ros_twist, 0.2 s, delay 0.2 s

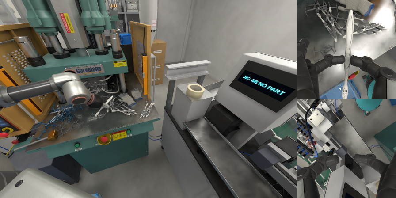R 309 -372 1360, 0 0 -100, 0 100 0, 26, tips 0 -23 129, 23 101 131, 0 21 130, -23 101 131. L 499 428 1117, 57 11 -82, -3 -99 -16, 7, tips 0 15 129, 23 -79 145, 0 -10 130, -23 -85 143. Base. Head 17 39. Camera 132 25 1550, 74 23 -63, 30 -96 0

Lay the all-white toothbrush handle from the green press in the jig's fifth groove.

right_twist: {linear: {x: 0.000, y: 0.000, z: 0.000}, angular: {x: 0.00, y: 0.00, z: 0.00}}
right_gripper: {position: 0.026}
right_thumb: {thumb_x: 0.000, thumb_y: 0.000, thumb_z: 0.000}
right_index: {index_x: 0.000, index_y: 0.000, index_z: 0.000}
right_middle: {middle_x: 0.000, middle_y: 0.000, middle_z: 0.000}
right_ring: {ring_x: 0.000, ring_y: 0.000, ring_z: 0.000}
left_twist: {linear: {x: -0.036, y: -0.109, z: 0.033}, angular: {x: 0.04, y: -0.09, z: -0.65}}
left_gripper: {position: 0.000}
left_thumb: {thumb_x: 0.000, thumb_y: 0.000, thumb_z: 0.000}
left_index: {index_x: 0.000, index_y: 0.000, index_z: 0.000}
left_middle: {middle_x: 0.000, middle_y: 0.000, middle_z: 0.000}
left_ring: {ring_x: 0.000, ring_y: 0.000, ring_z: 0.000}
cmd_vel: {linear: {x: 0.000, y: 0.000}, angular: {z: 0.00}}
head: {pan: 0.00, tilt: 0.00}
